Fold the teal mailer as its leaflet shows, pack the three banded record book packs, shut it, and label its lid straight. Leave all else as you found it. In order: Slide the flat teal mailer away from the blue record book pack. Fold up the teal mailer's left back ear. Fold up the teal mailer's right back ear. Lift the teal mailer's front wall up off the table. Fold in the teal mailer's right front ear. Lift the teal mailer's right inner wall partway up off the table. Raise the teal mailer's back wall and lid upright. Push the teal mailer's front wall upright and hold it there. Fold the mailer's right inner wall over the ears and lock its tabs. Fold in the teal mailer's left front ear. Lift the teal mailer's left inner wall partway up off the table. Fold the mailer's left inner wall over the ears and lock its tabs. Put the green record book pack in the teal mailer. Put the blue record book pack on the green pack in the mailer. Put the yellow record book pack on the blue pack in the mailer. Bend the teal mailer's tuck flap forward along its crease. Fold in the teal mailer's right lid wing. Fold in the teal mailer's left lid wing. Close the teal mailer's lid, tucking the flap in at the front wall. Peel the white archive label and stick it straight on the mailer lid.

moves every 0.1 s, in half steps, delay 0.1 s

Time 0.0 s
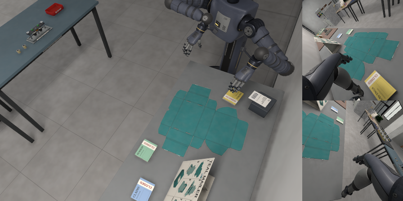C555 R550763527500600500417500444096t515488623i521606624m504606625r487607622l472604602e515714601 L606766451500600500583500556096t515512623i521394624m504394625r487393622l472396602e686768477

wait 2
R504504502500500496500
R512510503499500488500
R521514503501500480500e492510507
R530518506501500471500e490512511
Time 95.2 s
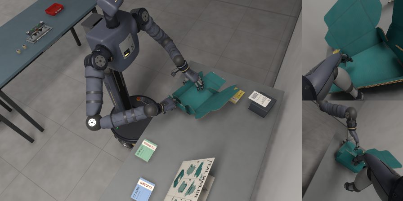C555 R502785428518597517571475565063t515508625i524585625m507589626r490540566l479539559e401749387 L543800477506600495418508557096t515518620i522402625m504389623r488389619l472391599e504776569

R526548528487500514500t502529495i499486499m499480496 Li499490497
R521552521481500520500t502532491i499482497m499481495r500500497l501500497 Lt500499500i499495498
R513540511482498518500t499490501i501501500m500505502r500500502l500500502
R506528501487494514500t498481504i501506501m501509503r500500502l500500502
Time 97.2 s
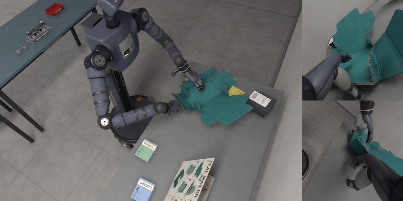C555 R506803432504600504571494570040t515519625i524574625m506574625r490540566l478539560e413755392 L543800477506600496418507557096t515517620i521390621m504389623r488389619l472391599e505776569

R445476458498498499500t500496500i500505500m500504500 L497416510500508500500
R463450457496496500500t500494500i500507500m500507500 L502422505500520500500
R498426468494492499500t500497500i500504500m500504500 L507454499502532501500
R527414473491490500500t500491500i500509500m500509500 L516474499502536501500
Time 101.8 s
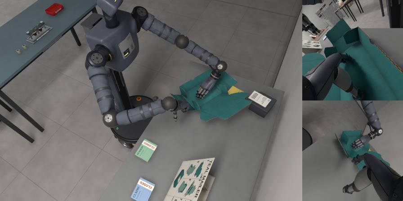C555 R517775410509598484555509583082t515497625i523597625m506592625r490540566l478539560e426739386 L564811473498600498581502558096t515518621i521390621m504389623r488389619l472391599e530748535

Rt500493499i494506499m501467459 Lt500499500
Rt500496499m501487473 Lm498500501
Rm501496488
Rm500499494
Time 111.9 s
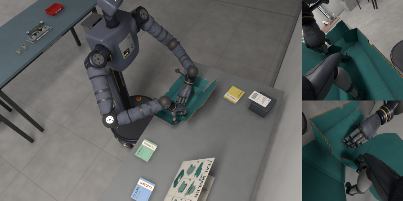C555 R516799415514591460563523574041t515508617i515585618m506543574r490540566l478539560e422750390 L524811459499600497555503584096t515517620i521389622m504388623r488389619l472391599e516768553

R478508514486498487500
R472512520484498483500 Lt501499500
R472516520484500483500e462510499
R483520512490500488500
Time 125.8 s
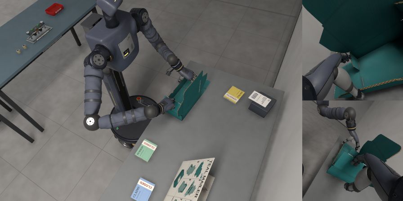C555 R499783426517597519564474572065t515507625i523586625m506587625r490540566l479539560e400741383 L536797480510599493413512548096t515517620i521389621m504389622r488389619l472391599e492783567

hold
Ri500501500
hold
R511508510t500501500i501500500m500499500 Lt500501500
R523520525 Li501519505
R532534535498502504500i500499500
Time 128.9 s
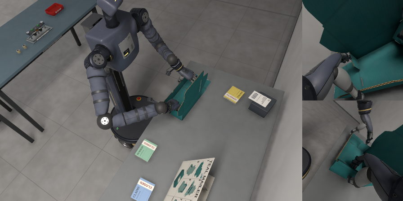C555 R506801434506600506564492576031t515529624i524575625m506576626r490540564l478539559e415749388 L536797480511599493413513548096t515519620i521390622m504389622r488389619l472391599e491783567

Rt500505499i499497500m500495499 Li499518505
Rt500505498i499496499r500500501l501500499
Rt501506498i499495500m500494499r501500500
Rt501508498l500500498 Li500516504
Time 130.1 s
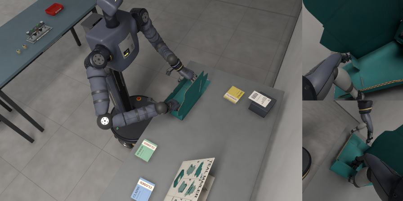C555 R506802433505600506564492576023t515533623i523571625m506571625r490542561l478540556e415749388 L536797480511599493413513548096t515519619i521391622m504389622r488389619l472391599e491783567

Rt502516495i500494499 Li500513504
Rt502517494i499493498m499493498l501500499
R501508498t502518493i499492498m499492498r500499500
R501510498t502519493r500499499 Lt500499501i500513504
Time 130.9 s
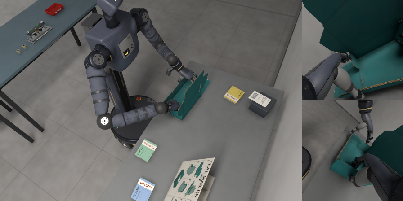C555 R505802433506600505564492577018t515535623i523568625m506568625r490542559l478540554e414749388 L536797480510599493413512548096t515519620i521390622m504389622r488389619l472391599e491783567

Rt503524490r500500499
Rt503525490i499491498m499491497l500501499 Lt500499501
Rt503526489i499490497m499490496 Li500513504
hold
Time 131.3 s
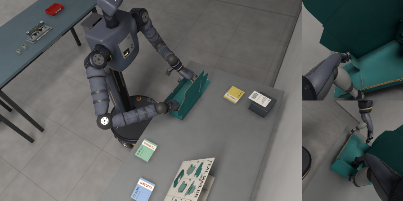C555 R505802433506600505564492577017t515535623i523567625m506568624r490543559l478541553e414749388 L536797480510599493413512548096t515518620i521390622m504389622r488389619l472391599e491783567

Rt503527488i499489497m500489496
R501510498501500503500t503528487r500499499
R503510499497502505500t503529486i498488496m500488495l501500499 Lt500498501
R503510499494502508500 Li500513504
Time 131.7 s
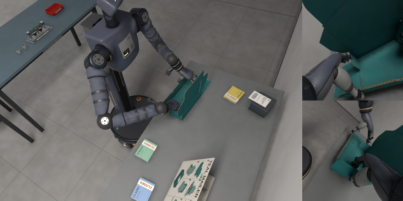C555 R505802433505600505564493577016t515536623i524567625m506568624r490543558l478541553e415749388 L536797480510599493413512548096t515518620i521389622m504389622r488389619l472391599e491783567

R502510501493502510500t504530485i498487496m499487495 Lt500497500
R502508501495502506500
R503508499498500504500t504531484i499486496m499487495r500500499l500500499
R503508499
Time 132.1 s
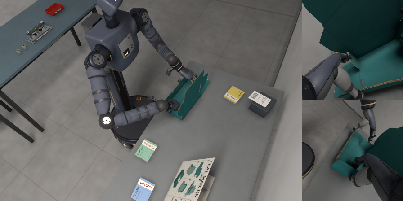C555 R505802433500600499564500577015t515537623i523566624m506567624r490543557l479541552e417748388 L536797480510599493413512548096t515516620i521389622m504389622r488389619l472391599e491783567

Rt504532483i498486495m500486494
Rt505533482i498485495m500485494r500500499
Lt501500501i500512504
hold
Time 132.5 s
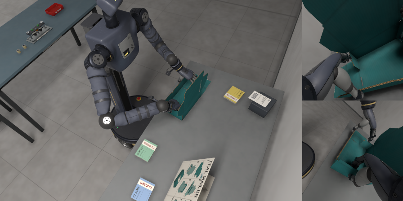C555 R505802433500600499564500577014t515537622i523566624m507567624r490544556l478541551e418748388 L536797480510599493413512548096t515516620i521389622m504389622r488389619l472391599e491783567

hold
R502510501 Li500512503
R502514501
R502516501502500501500
R502518501
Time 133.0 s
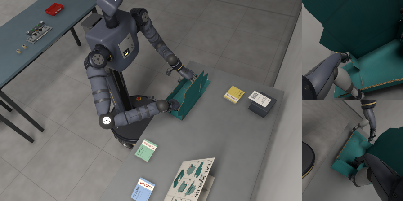C555 R505802433500600499564500577014t515537622i524566624m507567624r490544556l478541551e418748388 L536797480510599493413512548096t515518620i521389621m504389622r488389619l472391599e491783567

R502520501504502502500
R502522501
hold
R502522501502500501500
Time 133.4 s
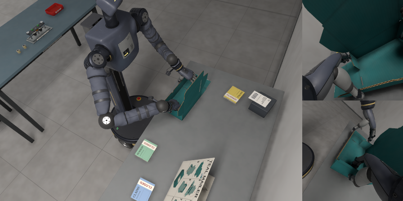C555 R505802433501600500564499577014t515537622i524565624m507566624r490544556l478541551e417748388 L536797480510599493413512548096t515517621i521389621m504389622r488389619l472391599e491783567

Li499513504
hold
Rt504531485i498487496m499487495l500501500 L502516501t500499500
R502518501500502504500t503524490i499492498m499491497l500501499
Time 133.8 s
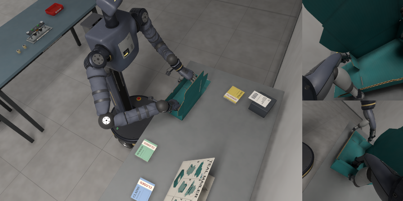C555 R505802433502600500564499577014t515537622i524565624m507566624r490544556l478541551e417748388 L536797480510599493413512548096t515517621i521389621m504389622r488389619l472391599e491783567

R502514501499502506500t502518494i499495499m499494498 L502514501i500513505
R502510501496500507500t502514495i499497499m499496498 L500512500
R502506501496500507500t501511496i499498499m500497499 Lt500499500
Rt501509497i500498499m500497499
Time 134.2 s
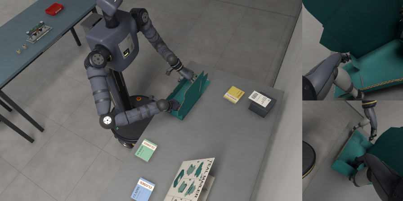C555 R505802433498600498564503577015t515536623i523567624m506567624r490543556l478542550e418748388 L536797480510599493413512548096t515517620i520390622m504389622r488389619l472391599e492783567

Rt501507498i500498500m500498500
R502506501t501506498i500499500 Li501511503
hold
Rt501506499m500499500
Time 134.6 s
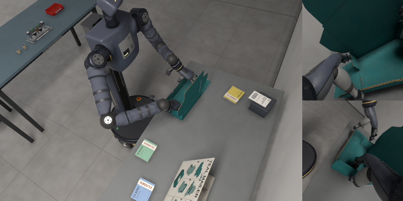C555 R505802433497600497564504577017t515535623i523567624m506568624r490543556l478542550e419748388 L536797480510599493413512548096t515517620i521390622m504389622r488389619l472391599e492783567

Rt501505499
R502504501t501504499i500499500 L499512502i500510502
R507500508497500501500t500502499i500499500e512494499
R513498515496500505500t500499500i500501500m500501500 L499508502
R514500516488500512500t500499499i500503500m500503500 L499506502505500504500
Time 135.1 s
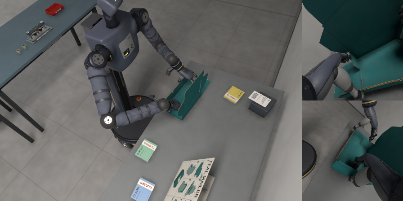C555 R506802433497600497564504576019t515533624i523567624m506568624r490543556l478542550e420747388 L536797480510599494413512548096t515517620i521390621m504389622r488389619l472391599e492783567

R513504515477500520500t500504499i500501500m500501500 L499506502
R509510509474500521500t500504499i500501500m500501500 L499506502t501500500i500508503
R506514505478500518500t500497499i500506500m500506500r500499501l500499501 L499506502
R504512502488500512500t500494500i500508501m500508501r500500503l501497503 Li500507503
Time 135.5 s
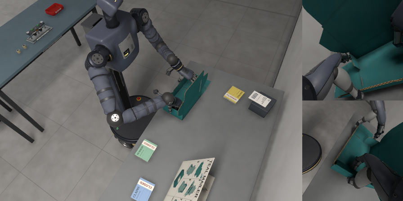C555 R507803435485597483563522575028t515527624i523569624m506570624r490543556l478542550e430746390 L536796480510599494413511548096t515517620i521392622m504389622r488389619l472391599e492783567

Rt501493500m500508501r500499504l500499504
Rt501494500i500503501m500506501r500497505l500500505 Li500505502
Rt500498500i500502500m500503500r500498506l501499505
Rm500498500 Li500504501
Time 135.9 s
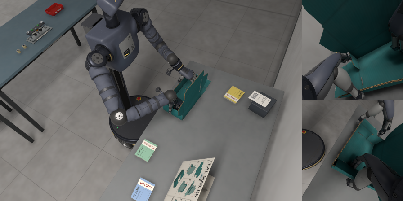C555 R507804435480595478561530573043t515520624i523577625m506579625r490541560l478540555e433746392 L536796480510599494413511548096t515517620i521392623m504389622r488389619l472391599e492783567

Rm500494500r500500502l501499503
R500502500r500500502 Li500503501
R497502501m500495500 Lt500500501
Ri500498500 Li500503501
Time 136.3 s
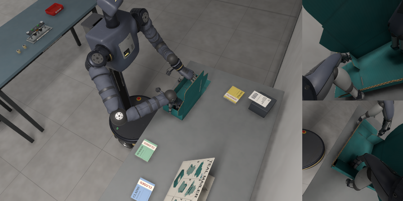C555 R507804435481596478561529573043t515519624i524578625m507577626r490540565l479539559e433746392 L536796480509599495413511548096t515517620i521392622m504389622r488389619l472391599e492783567

Ri500496500m500496499 Li500502501
Lt500498501
Rm500496499
Li501502501
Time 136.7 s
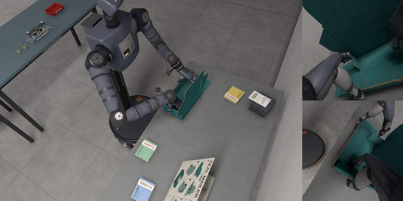C555 R507804436481596478561529573041t515519624i524575625m506575625r490540566l479539559e433746392 L536796480509599495413510548096t515519620i521390622m504389622r488389619l472391599e492783567

R501502498m500499500 Lt500497500
R501508498t501507499i500497499m500497499r500500499l500500499
R500510500r500500498l500500498
R499510497501500498500i500497500m500497499r500500498l500501498 Li500502500
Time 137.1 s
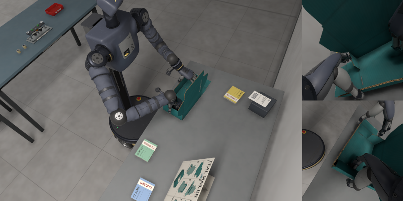C555 R507805435481596478561529573038t515521624i524574625m506574625r490540566l479539559e433746392 L536796480509599495413510548096t515516620i521390622m504389622r488389619l472391599e492783567

R497506496502500496500t500503500i500498500m500497500
Rt500504499i500498500r500500499
R499504497t500503500i500498500
Ri500497500m500497500 Lt500501500i500502501
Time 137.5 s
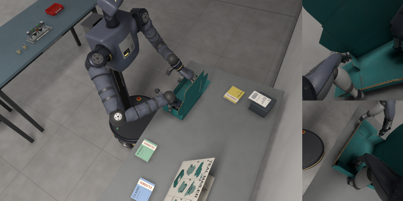C555 R507806435482596479562528573030t516526623i524571625m506571624r490540564l478540557e432747391 L536797480509599495413510548096t515516620i521390621m504389622r488389619l472391599e492783567

Rt500504500i500497500m500497500
Ri500496500m500496500l501500499
R499504497t500506499r500500499
Rt500507498i499495499m500495499
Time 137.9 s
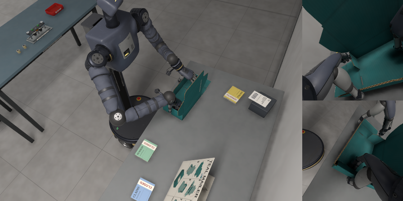C555 R507806435482596479562528573028t516527624i524570625m506570625r490540563l479540557e432747391 L536797480509599495413510548096t515517620i521390621m504389622r488389619l472391599e492783567

Rt500509498i499495499m500494499
R499502497t500509498i499494499r500501499
Rt501510498m499494498l500500499 Li500501501
Rt501511498i500493499m499493498
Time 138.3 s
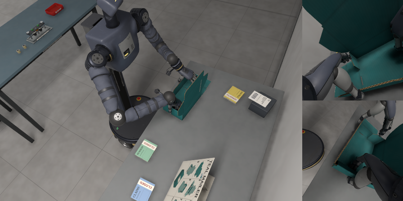C555 R506806435482596479562528573025t515528623i523568625m507569625r490541562l479540556e431747391 L536797480509599495413510548096t515517620i521390621m504389622r488389619l472391599e492783567

R501502498498500504500t501512497i499492498m500492497r500500499
R501504498495500506500t501514496i499491498m500491497
R501504498492500507500t501514496i499490498m500490497
R501504498489500508500t501515496m499490497l500500499
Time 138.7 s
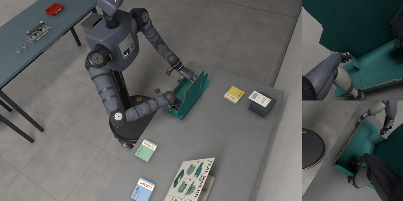C555 R506806435480595477561530573023t516530623i523568625m506568625r490541561l479540555e433746392 L536797480509599495413510548096t515517620i521389622m504389622r488389619l472391599e492783567

R501504498489500508500t501516495i499490497r500501499
R500504500491500509500t501517495m499489496
R502504501492500507500
Rt502517495i499489497m500488496r500500499l500501499 Li500502500
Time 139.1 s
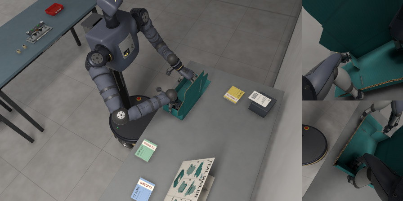C555 R506807434475592471559538571020t515532623i523566625m506567625r490542560l479540555e436746393 L536797480509599495413510548096t515517620i521389622m504389622r488389619l472391599e492783567

hold
Rt502518494i498488496m500488495
Rt502519493m499487495
hold
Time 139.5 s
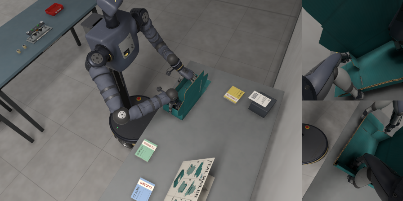C555 R506807434475592470559539570019t516532623i524566625m506567625r490542560l478541554e437746393 L536797480509599495413510548096t515517620i521389621m504389622r488389619l472391599e492783567

Rt502520493i499487496m499486494r499500499
Rt502521493i499486496l500500499
R502500501499500502500t502522492m500485494
R501496498501500498500
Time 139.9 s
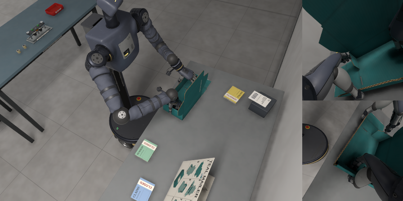C555 R506807434474592470559540570017t515533622i523565625m506566625r490542559l478541553e437746393 L536797480509599495413510548096t515517620i521389621m504389622r488389619l472391599e492783567

R501494498504500497500t503524491i498485495m500484493r500501499 Li500503502
R501494498504500495500
R501496498504500495500t502525490i498484494m499483492r500501499l501501499 Li501503502
hold
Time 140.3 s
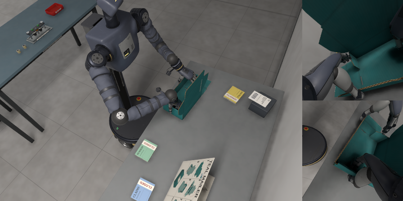C555 R506806434477594473560535572016t516534622i524565625m506566625r490543558l478541553e435746392 L536797480509599495413510548096t515517620i521389622m504389622r488389619l472391599e492783567

R500498500t503529487i497481493m499480490r500500499 Li501503501
hold
Rt504531486i498481493m499479490r500500499
Rt504532485i498481493l500500499
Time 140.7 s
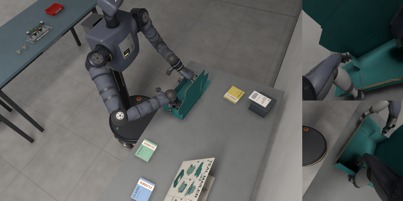C555 R506806434478594473560535572015t515534623i523563624m506565625r490543557l479542552e434746392 L536797480509599495413511548096t515517620i521389622m504389622r488389619l472391599e492783567

hold
Rt504533484i497481493m499479489r500500499
R501500498
R501500498500502500500
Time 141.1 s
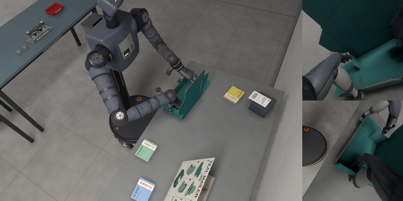C555 R506806434477594473560535572014t514534623i522562624m503564625r490543556l478542551e434746392 L536797480509599495413510548096t515517620i521389621m504389622r488389619l472391599e492783567

R503500499496502503500 Li500504501
R504500500494500504500
R504498502492500503500m503479488
R504500502495500502500
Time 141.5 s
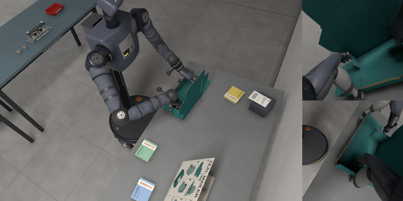C555 R506806434475592471559538571012t513535622i522561624m501563625r490543556l478542551e436745393 L536797480509599495413510548096t515517620i521389621m504389622r488389619l472391599e492783567

R502500501
hold
Rt507531485m506479487
Li501505502
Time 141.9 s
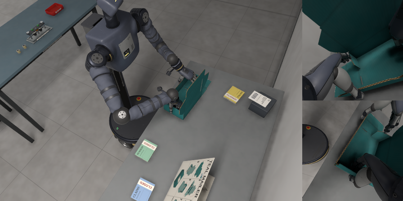C555 R506806434474592470559540571010t513536622i521560624m500562625r490543556l478542551e437745393 L536797480509599495413510548096t515517620i521388621m504389622r488389619l472391599e492783567

hold
Rt504530486m501480488
Li500505502
Rt503531486i498482493m500479488
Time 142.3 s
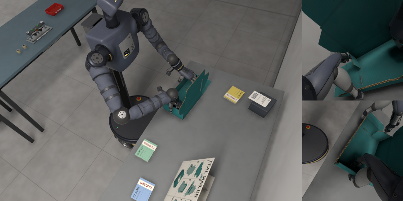C555 R506806434474591469559540570008t515537622i522559624m505561625r490544556l478542551e437745393 L536797480509599495413510548096t515517620i521389621m504389622r488389619l472391599e492783567

hold
hold
hold
R503500499t503528487i500485493m500481488
R503504499502500496500t502520492i500489495m500485490 Li500506502
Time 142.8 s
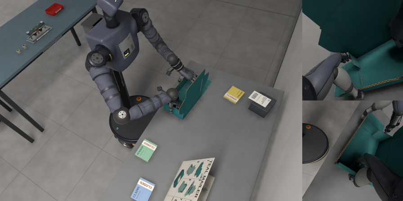C555 R506806434474591469558541570007t515537622i521559624m505560625r490544556l478542551e437745393 L536797480509599495413511548096t515517620i521389621m504389622r488389619l472391599e492783567

R503506499504500495500t501514496i500492497m501488493
R502504501t500510497i499494498m501490493
R502502501t500508498i500496499m501493496
Rt500508498i500498500m500496498
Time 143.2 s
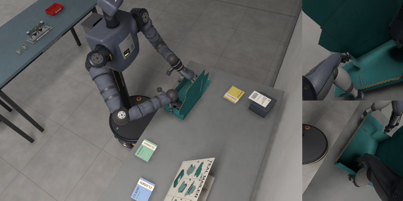C555 R507807434476592471559538571007t514535623i523557624m506558623r490544556l478542551e436746393 L536797480509599495413510548096t515517620i521389621m504389622r488389619l472391599e492783567

Rt500507499i500499500m500497499
Rt500506498m500498499
R500502500t501505498i500499499 Li501505502
R500502500496500503500t501505499m500498500
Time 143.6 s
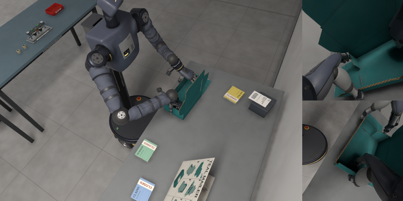C555 R507807434476593471559537571009t514535624i523558624m507559623r490543556l478542551e436746393 L536797480509599495413510548096t515517620i521389621m504389622r488389619l472391599e492783567

R500502500494500504500
R502502501494500504500
R501504503495500506500t500504499
hold
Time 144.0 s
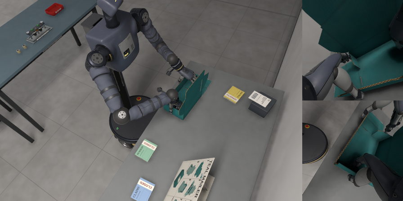C555 R507807434475592469559540570010t515535624i523559624m507560624r490543556l478542551e437746393 L536797480509599495413510548096t515517620i521389621m504389622r488389619l472391599e492783567

hold
Ri499499500 Li500505503
hold
Rt500503499i500499500m499498499
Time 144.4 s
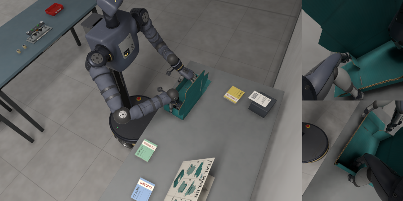C555 R506807434474591468558541570010t515534624i523559624m507560624r490543556l478542551e438746394 L536797480509599495413510548096t515517620i521389622m504389622r488389619l472391599e492783567

Rt500501500m500499500 Li500504501
R502500501500500500500t500499500i501501500m500501500 Li500505501
R504494502507500495500t500498500i500502500m501502500 Li500504500
R505486503512500488500t500501500i500501500m500501500 Li500502499
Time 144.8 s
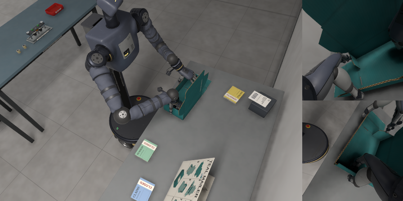C555 R506807434474591469558540570012t515533624i523560624m507560624r490543556l478542551e437746394 L536796480509599495413511548096t515517620i521391623m504389622r488389619l472391599e492783567

R504480502515500487500t500499500i500501500m500501500
R500478500515500487500t500497500i500504500m500504500 Li501502498
R499478497515502487500t500497499m500504500
R497480496518502486500
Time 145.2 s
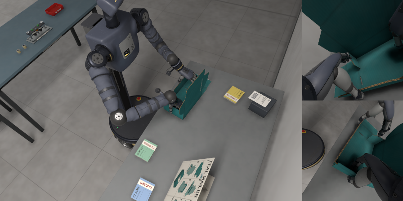C555 R507804435483596479561527574019t515529624i524563625m507564624r490543556l478542551e432746391 L536797480509599495413510548096t515517620i521389620m504389622r488389619l472391599e492783567

R495488496521500484500
R495498493523500480500t501502500i500499499 Li500503502
R495502493527500477500t500500501i500502501m499501501r500497510l501497509
R495504493526500479500t501505500i500499500m499498500r500497509l501498508e452508494 Li500503503
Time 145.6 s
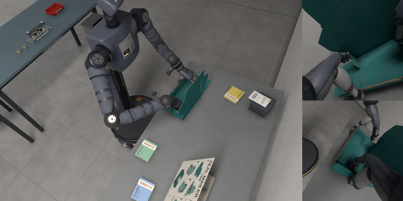C555 R507801434495600494564508577024t515527623i524566625m507567624r490543556l478542551e423747389 L536797480509599495413510548096t515517620i522389620m504389622r488389619l472391599e492783567

R496504494515500487500r500499505l500499504 Lt500501500
Rt500505499i500496499m500496499r500501499l500501499 Li500504502
Rt500506499m500496499r500500497l500500497
Rt500505499r500500497l501501498 Lt500499500
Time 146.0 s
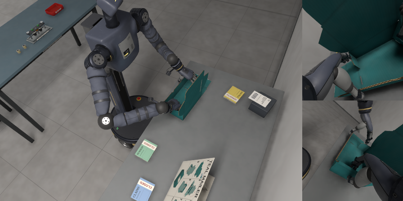C555 R507801434505600506564492577022t515530624i524566625m506567625r490541563l478540557e416748388 L536797480509599495413510548096t515518620i521389621m504389622r488389619l472391599e492783567

Rt500503499r500500497l501501498 Lt500499500i499504501
Rt500501500i500499501m500499500r500501498l500501498
R502500501t500499500i500500501r500500499l500500499
Rr500500501l500499501 Li500503502
